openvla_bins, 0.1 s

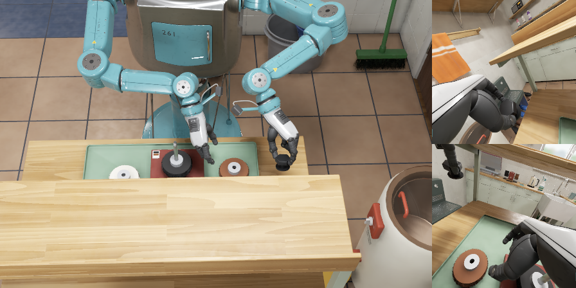R -8 23 1735, 41 57 72, -13 81 -57, 36, tips 15 11 124, 15 81 125, 6 44 74. L 183 38 1576, 3 85 52, -76 -32 57, 19, tips 15 -24 124, 15 -71 125, 6 -45 63. Base. Camera 1572, 1 -57 -82

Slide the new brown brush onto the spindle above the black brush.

134 128 134 128 126 126 97 128 128 128 128 128 128 128 128 128 128 128 128 128 128 128 11 128 128 128 128 128 128 128 128 128 128 128 128
